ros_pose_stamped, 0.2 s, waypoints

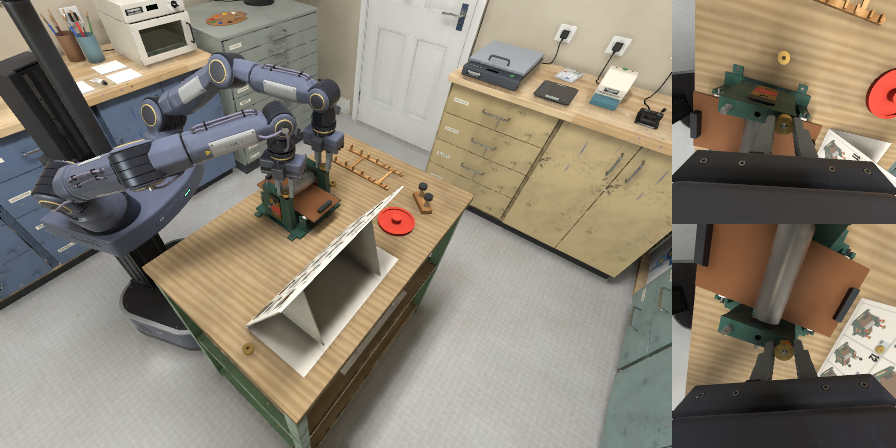R 594 11 150, 0 0 -100, 100 8 0, 25. L 654 161 150, 0 0 -100, 98 -18 0, 23. Base. Camera 914 -609 777, -18 65 -74, 95 30 4
right_pose: {position: {x: 0.5939, y: 0.0111, z: 0.1497}, orientation: {x: -0.676, y: -0.737, z: 0.000, w: 0.001}}
right_gripper: {position: 0.0249}
left_pose: {position: {x: 0.6541, y: 0.1611, z: 0.1502}, orientation: {x: 0.768, y: 0.641, z: 0.000, w: 0.000}}
left_gripper: {position: 0.0233}
base: {forward: 0.0000, left: 0.0000, turn_left: 0.000}

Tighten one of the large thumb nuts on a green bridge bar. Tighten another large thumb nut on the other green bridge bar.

right_pose: {position: {x: 0.5929, y: 0.0109, z: 0.1490}, orientation: {x: -0.821, y: -0.571, z: 0.002, w: -0.001}}
right_gripper: {position: 0.0162}
left_pose: {position: {x: 0.6546, y: 0.1612, z: 0.1495}, orientation: {x: 0.888, y: 0.460, z: -0.001, w: 0.000}}
left_gripper: {position: 0.0139}
base: {forward: -0.0001, left: -0.0002, turn_left: 0.000}
